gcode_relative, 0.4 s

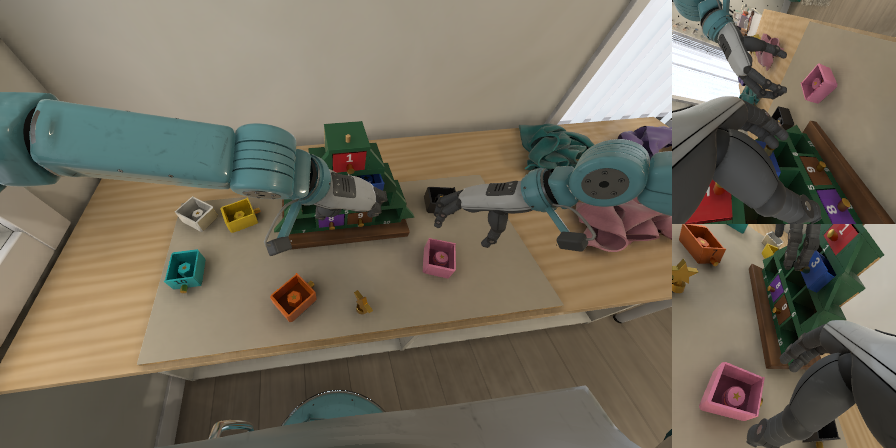R 422 -289 884, 0 0 -100, 64 77 0, 77, tips 15 1 125, 21 93 125, 4 93 125. L 455 -63 932, 40 -1 -92, -2 100 -2, 76, tips 15 -1 125, 21 -92 126, 4 -93 126. Base. Camera 157 -8 1311, 59 -7 -81, -12 -99 0

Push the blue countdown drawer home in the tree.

T1 G91 G1 X0.0 Y0.0 Z0.0 A0.0 B0.0 C0.0 S77.0
T2 G91 G1 X23.1 Y0.7 Z0.2 A0.0 B0.0 C0.0 S76.7
